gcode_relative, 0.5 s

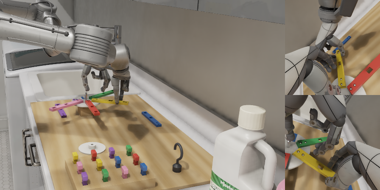R 659 -43 91, -2 1 -100, 54 84 0, 25, tips 15 28 135, 26 69 135, 7 68 135, -11 47 60. L 578 8 129, 1 1 -100, -97 26 0, 46, tips 13 -20 134, 26 -81 136, 7 -81 135, -11 -43 71. Base. Camera 146 -1330 541, 42 86 -30, 90 -42 4

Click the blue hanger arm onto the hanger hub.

T1 G91 G1 X-41.6 Y-83.1 Z66.0 A-0.2 B-0.6 C-13.5 S38.2
T1 M100 (thumb) -0.4 -1.6 -0.1
T1 M100 (index) 0.0 5.9 0.0
T1 M100 (middle) 0.0 5.4 0.0
T1 M100 (ring) 0.1 -2.2 8.3
T2 G91 G1 X20.2 Y-10.3 Z-2.4 A-0.1 B0.1 C1.0 S45.6
